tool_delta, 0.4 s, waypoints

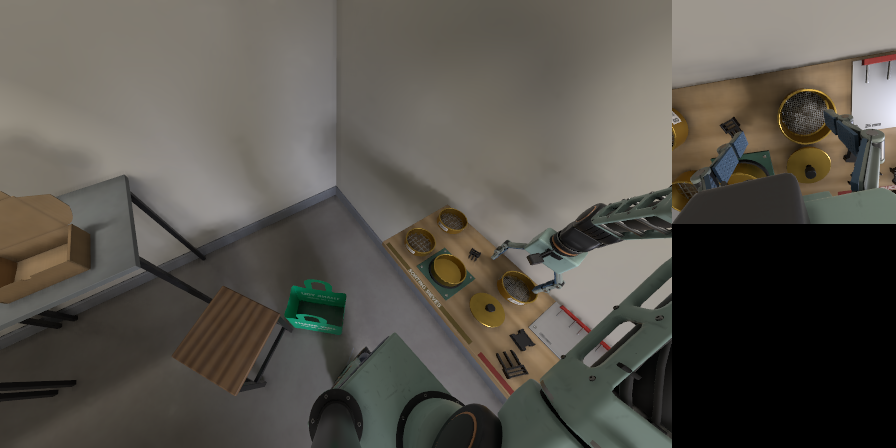R 567 676 262, 0 100 0, 60 0 -80, 126. Base. Camera 1563, 0 84 55, 100 0 0

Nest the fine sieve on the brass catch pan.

R498516535500500500500 B500500500
